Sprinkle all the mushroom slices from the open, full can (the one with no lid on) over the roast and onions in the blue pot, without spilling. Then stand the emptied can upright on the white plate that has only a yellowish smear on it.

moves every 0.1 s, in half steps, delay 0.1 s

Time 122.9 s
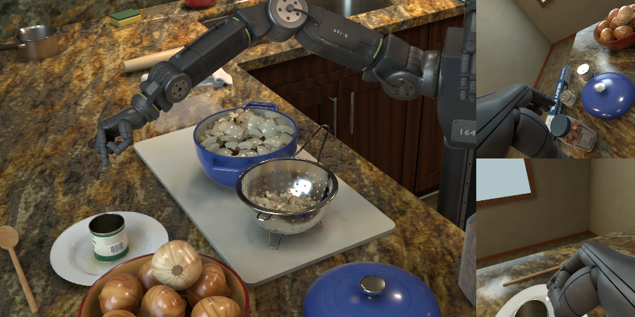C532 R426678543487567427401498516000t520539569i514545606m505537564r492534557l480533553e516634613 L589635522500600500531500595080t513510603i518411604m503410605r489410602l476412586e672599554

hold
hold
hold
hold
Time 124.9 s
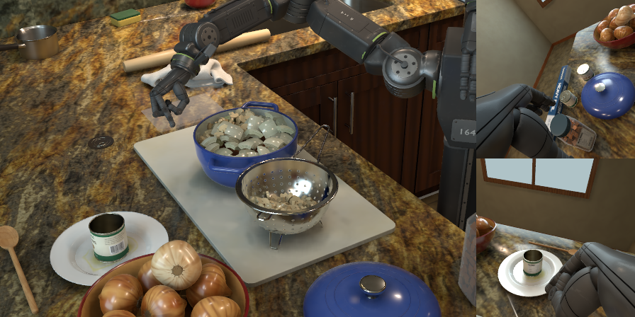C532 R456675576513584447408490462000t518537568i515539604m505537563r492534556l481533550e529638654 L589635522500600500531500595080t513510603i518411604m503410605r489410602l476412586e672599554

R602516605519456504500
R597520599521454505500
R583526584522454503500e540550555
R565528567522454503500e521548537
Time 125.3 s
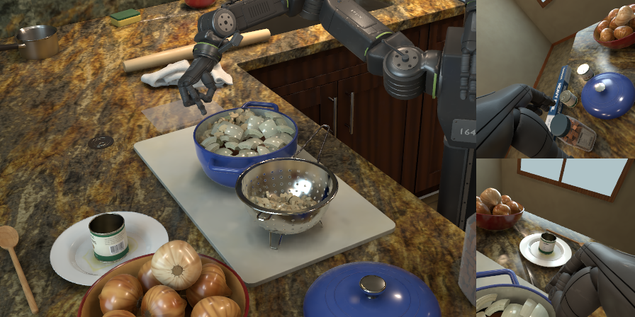C532 R470677590520588458418492444000t518537568i515539604m505537563r492534556l481533550e539643667 L589635522500600500531500595080t513510603i518411604m503410605r489410602l476412586e672599554

R543530543521458505500
R524528524518464505500
R512522511513474502500
R507516505509482501500
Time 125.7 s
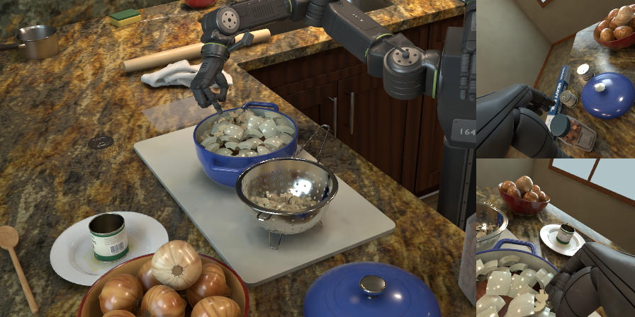C532 R478682599526593474434497425000t518537568i515539604m505537563r492534556l481533550e542649672 L589635522500600500531500595080t513510603i518411604m503410605r489410602l476412586e672599554

hold
hold
hold
hold
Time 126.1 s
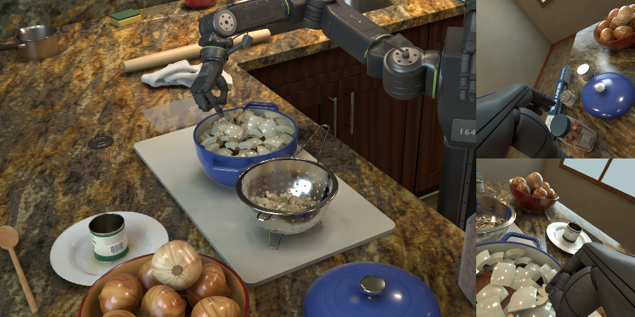C532 R479684599527594478438499421000t518537568i515539604m505537563r492534556l481533550e540650671 L589635522500600500531500595080t513510603i518411604m503410605r489410602l476412586e672599554

hold
hold
hold
R502500501
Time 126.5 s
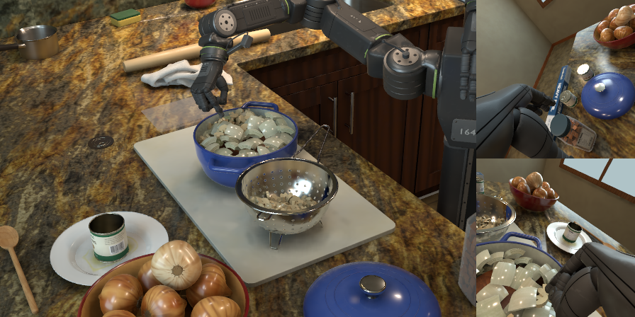C532 R479684599527594478438499421000t518537568i515539604m505537563r492534556l481533550e540650671 L589635522500600500531500595080t513510603i518411604m503410605r489410602l476412586e672599554

hold
hold
hold
R503498500
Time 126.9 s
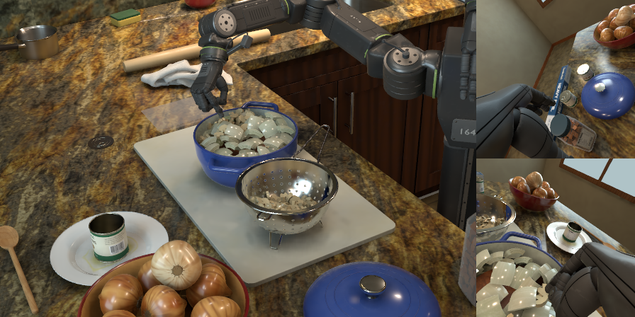C532 R479684599527594478438499421000t518537568i515539604m505537563r492534556l481533550e540650671 L589635522500600500531500595080t513510603i518411604m503410605r489410602l476412586e672599554

hold
hold
hold
hold
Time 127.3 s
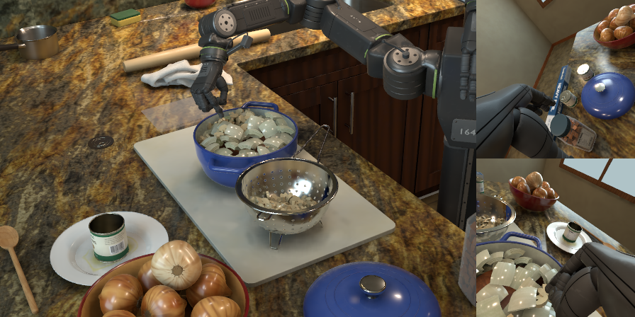C532 R479684599527594478438499421000t518537568i515539604m505537563r492534556l481533550e540650671 L589635522500600500531500595080t513510603i518411604m503410605r489410602l476412586e672599554

R502498501
hold
hold
hold
